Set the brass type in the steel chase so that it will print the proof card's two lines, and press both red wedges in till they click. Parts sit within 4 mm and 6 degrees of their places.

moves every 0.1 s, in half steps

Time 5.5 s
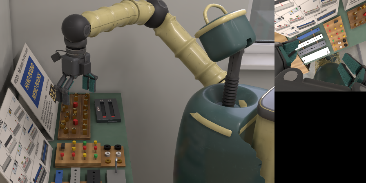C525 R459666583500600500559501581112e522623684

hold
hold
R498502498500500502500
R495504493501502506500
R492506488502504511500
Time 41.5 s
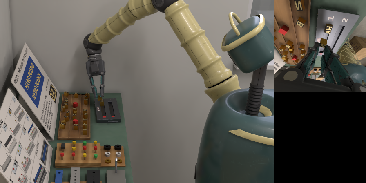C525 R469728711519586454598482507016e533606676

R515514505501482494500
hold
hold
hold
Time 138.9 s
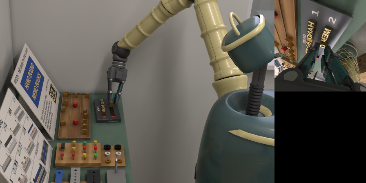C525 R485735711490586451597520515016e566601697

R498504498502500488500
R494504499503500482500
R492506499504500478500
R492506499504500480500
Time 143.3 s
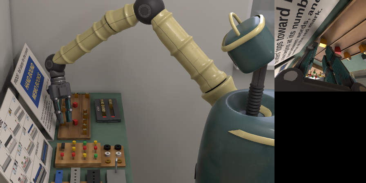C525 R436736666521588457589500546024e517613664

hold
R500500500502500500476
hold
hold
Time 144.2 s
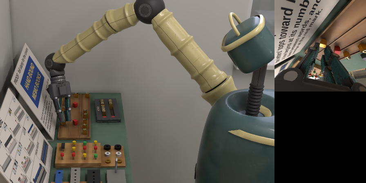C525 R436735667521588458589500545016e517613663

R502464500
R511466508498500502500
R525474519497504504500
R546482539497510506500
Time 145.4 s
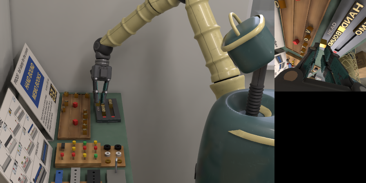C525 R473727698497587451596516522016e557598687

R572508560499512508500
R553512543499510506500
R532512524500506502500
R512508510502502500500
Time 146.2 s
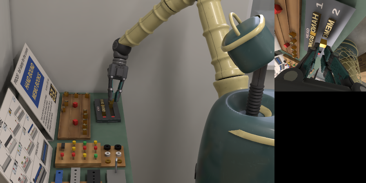C525 R485730708489586450597521515016e569598694

R498504498
R499508496
R499510496
R498510498
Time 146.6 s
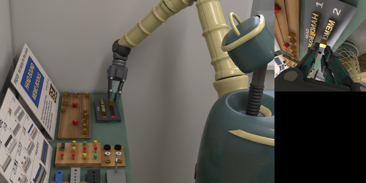C525 R485731708489586450597521515016e568598695

R500510500
R500510500
R500508498
R500506498
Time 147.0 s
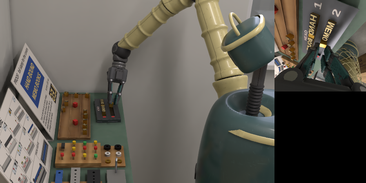C525 R485734708489586450597521515016e567600696

R502504498
R502504498
R502502500500500498500
R500502500501500496500
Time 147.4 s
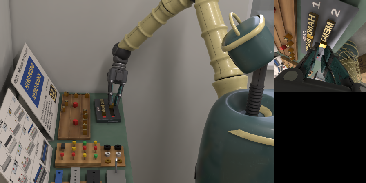C525 R485735708489586450597521515016e567600696

R498502498502500490500
R496504497503500482500
R492506499504500478500
R492506500504500480500
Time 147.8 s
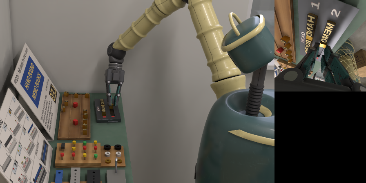C525 R484736708499588452598509515016e557600691

R494506501501500484500
R496504501500500490500
R498502502501500494500
hold
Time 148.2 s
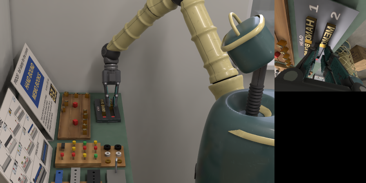C525 R483737708507588453599500516016e550601687

R500500500
hold
hold
R500500500500500500510
R500500500500500500508
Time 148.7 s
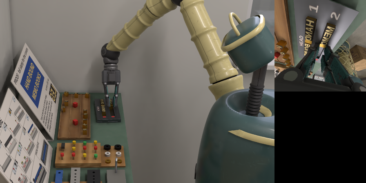C525 R483737708507588453599500515016e550601688

hold
hold
R498496498
R498490498
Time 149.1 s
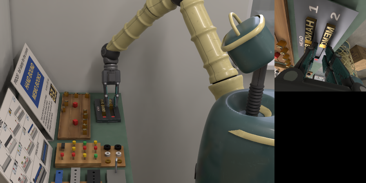C525 R483737708507588453599500515024e550601688

R500484500
R502478500
R498474502502502500500
R486472508504504501500
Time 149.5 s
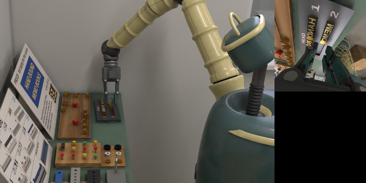C525 R482732709506588454599501514024e552599685

R472476519508510501500
R451484535514518501500
R433492550520526500500
R422500558524530501500
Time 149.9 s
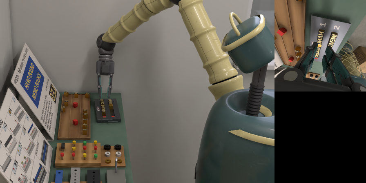C525 R473729716501592462600500502024e546599681

R417502562527530499500
R417506562527530499500
R427512551523528498500
R450516537517520497500
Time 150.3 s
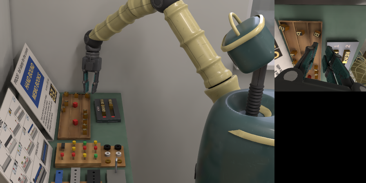C525 R456730729496598479598499480024e531606673

R471516523511510498500
R488508510506504501500
R498502502
hold
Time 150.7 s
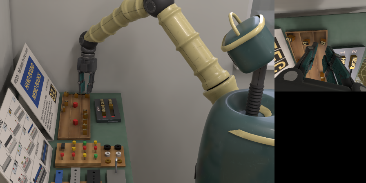C525 R452733732496599484597500475024e526609671

hold
R500508500
R502516500500502500500
R500522500
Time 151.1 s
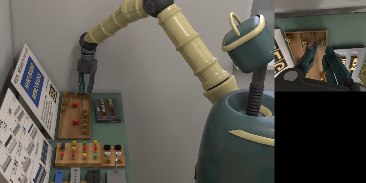C525 R452735732496599484597500475024e525609672

R500520500
R500512500
R500506498500500500476
hold
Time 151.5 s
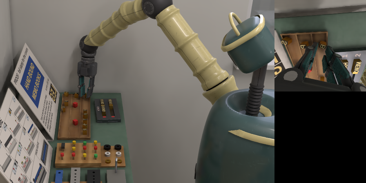C525 R452738733496599484597500474024e524611673

hold
hold
R500498500
R500490500
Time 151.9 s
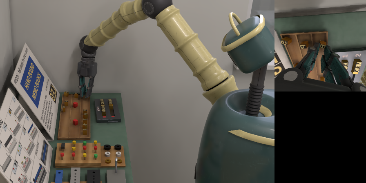C525 R452738733496599484597500474016e524611673

R500480500
R500468498
R503462496
R512464490502496502500
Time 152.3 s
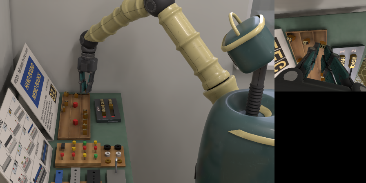C525 R453730732495599484597501476016e528607671

R526472479501490504500
R551480457500482508500
R571488438502476513500
R585494427501472514500
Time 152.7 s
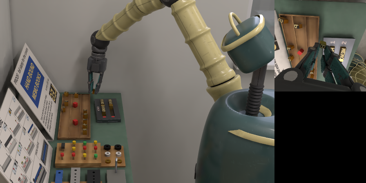C525 R464728722490598485599509489016e539598669

R590500423501470514500
R587506429499470514500
R579510436498472512500
R558514452499478508500
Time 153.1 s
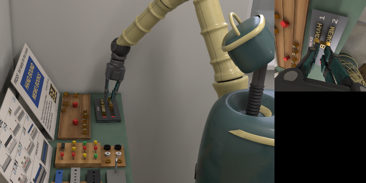C525 R483730706482597482597520512016e564587672

R534516470499488504500
R513512486498494502500
hold
hold
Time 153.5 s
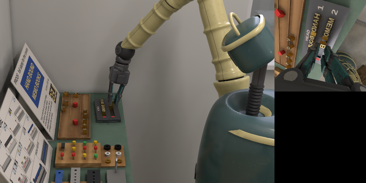C525 R485731704482596480597521515016e566587673

hold
R500500498
R500502498
R500506498502500500500
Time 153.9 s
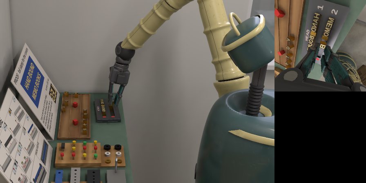C525 R485732704482596481597521515016e566587673

R500510498
R498510498
R500510500
R500510500
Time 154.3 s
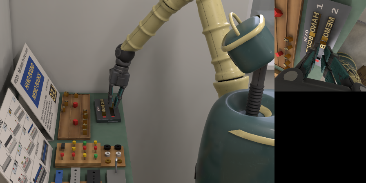C525 R485734704482596481597521515016e564588674

R500508498
R500506498
R502504500
R504504501
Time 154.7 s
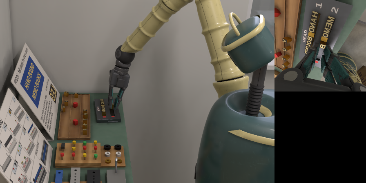C525 R485736704482596481597521515016e564588675

R502502500500500498500
R500502498501500494500
R496504497503500486500
R494506499504500478500
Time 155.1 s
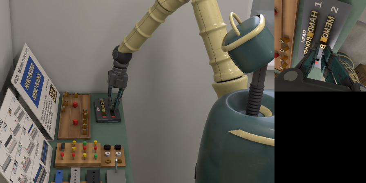C525 R485737704489598482598514515016e559589672

R492506500502500478500
R494506501502500480500
R496504501503500486500
R498504502
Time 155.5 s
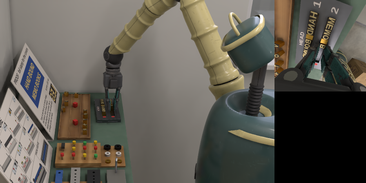C525 R484738704502599484599501515016e547591663

R500502502500500498500
hold
hold
hold
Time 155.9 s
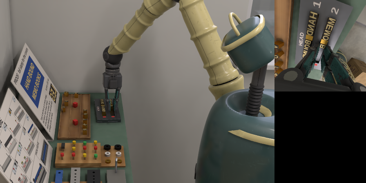C525 R484738704502599484599501515016e546592663

R500498500500500500510
R500498500500500500508
hold
hold
R498498498
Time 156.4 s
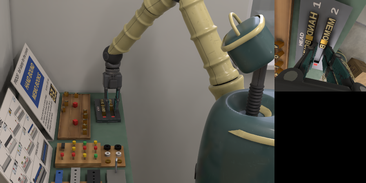C525 R484738704502599484599500515024e546592663

R498494498
R500488498
R502480500
R498476500500502500500
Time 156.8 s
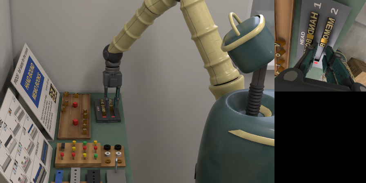C525 R484736704502599484599501515024e547591662

R482474497498510500500
R465476493492522499500
R432480491486544499500
R402486490479564502500
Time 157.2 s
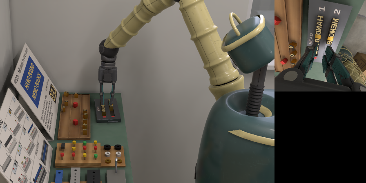C525 R473730703497597477600500490024e541593661

R387490487475576505500
R382494488473582511500
R382496490475584516500
R386498491478584518500
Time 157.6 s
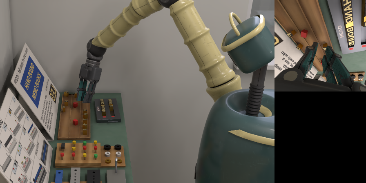C525 R450729701477592467581499441024e536598663

R394502490482580521500
R406504492485574524500
R432508495492556519500
R460510496496536511500
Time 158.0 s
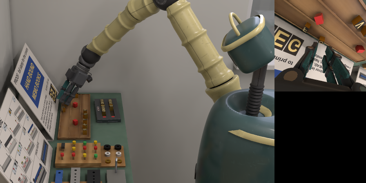C525 R430730699450583477540499409024e533600664

R482506497499518506500
R496502499
hold
hold
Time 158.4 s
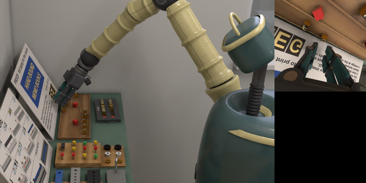C525 R427731699446582480533499406024e533600665

hold
R502508498
R502516500
R500520500
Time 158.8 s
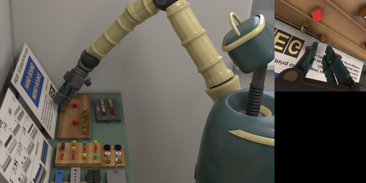C525 R428733699446582480533499406024e533601666

R500518500500500502500
R500512500
R500506500500500500476
R500502498
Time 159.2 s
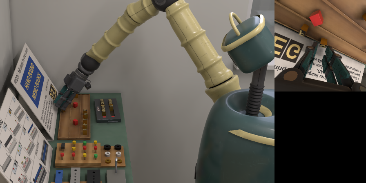C525 R428736699446582480533499406023e532602669

hold
hold
R500498500
R500490500
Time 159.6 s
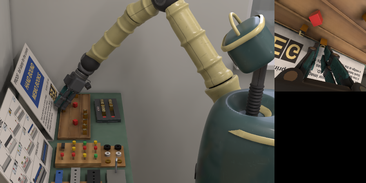C525 R428736699446582480533499406016e532602669

R500480498
R500470498
R502464498500498500500
R514466501502490500500
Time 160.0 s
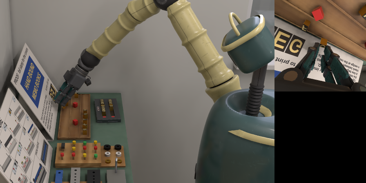C525 R428730699446582480534499406016e534600665

R533472500504476501500
R565480502506456503500
R593490501507436505500
R613494505507422507500
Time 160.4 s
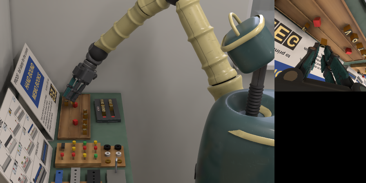C525 R441726699451581468561505421016e545596674

R621500507507418507500
R623504507507416507500
R625506507504414509500
R621508509502418509500
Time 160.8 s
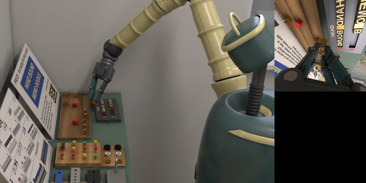C525 R467726701472581448595515472016e562597690

R608510510500426508500
R578514509501444506500
R548514505499464504500
R522510502500482500500
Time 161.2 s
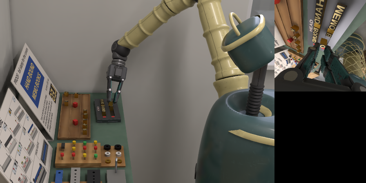C525 R485729703490579440597521513016e570600699

hold
hold
hold
hold
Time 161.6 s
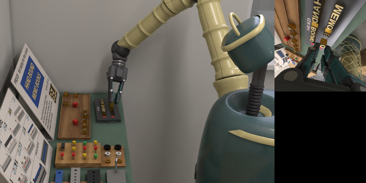C525 R486729703492580440597521515016e570601699

R500504498
R500508498
R500510498
R500510500502500502500
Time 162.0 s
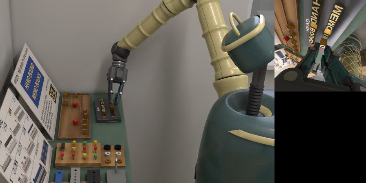C525 R486731703492580440597521515016e569601699

R500510500
R500508498500500500500
R498508498
R500506498
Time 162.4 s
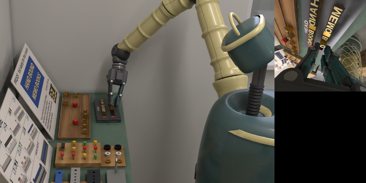C525 R486733703492580440597521515016e568602700

R502504498
R504502501
R502502500500500498500
R500504500501500494500
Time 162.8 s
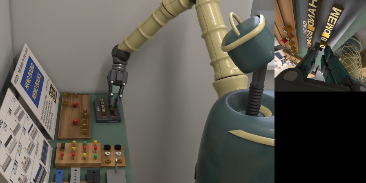C525 R486734703492580440597521515016e568603701

R496504497503500486500
R494504497504500478500
R492506499504500478500
R492508499502500480500
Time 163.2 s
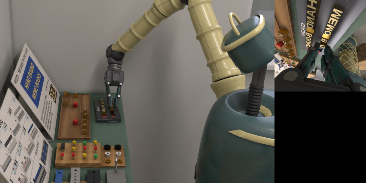C525 R485735703502582442598508516016e558602695

R493506503501500486500
R495504503501500492500
hold
hold
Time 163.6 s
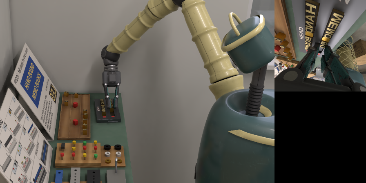C525 R484736703508582443599501516016e552604693

R500500500500500500510
R500500500500500498508
hold
hold
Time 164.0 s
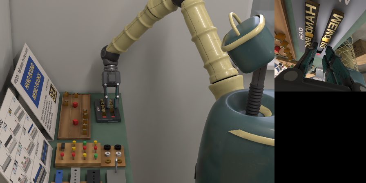C525 R484736703509582443599500516024e552604692

R500496498
R500492500
R500486500
R500480498
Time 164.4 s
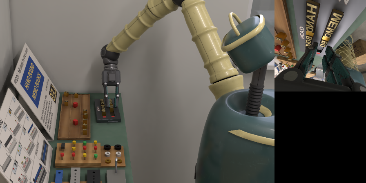C525 R484735703509582443599500516024e552603692

R499476496
R486472487502492500500
R468472476504480503500
R441482454507464503500
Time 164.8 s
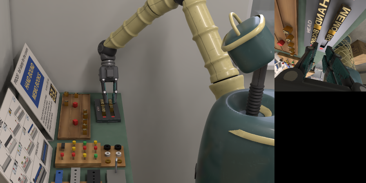C525 R480729701512582445597501523024e552601688

R422492438512452502500
R411502430511446504500
R417506435509448506500
R441512454507462505500
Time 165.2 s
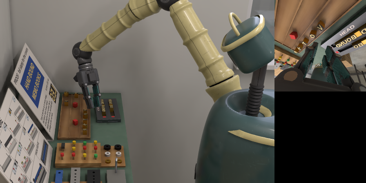C525 R463729687528587459582501558024e535604676

R466516473504478503500
R486510487502490502500
R495504495
hold
